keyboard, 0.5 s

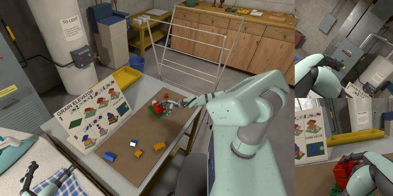R 91 828 778, -72 55 -42, -53 -6 84, 53, tips 12 -3 104, 28 88 104, 5 36 62. L -235 396 187, 7 13 99, 100 -2 -7, 81, tips 13 10 103, 18 -89 104, 3 -89 105. Base. Camera 893, -1 68 74, 100 1 0

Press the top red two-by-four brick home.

R> a2 r31 w1 x8 index -7 -8 -1 L> a3 f1 w2
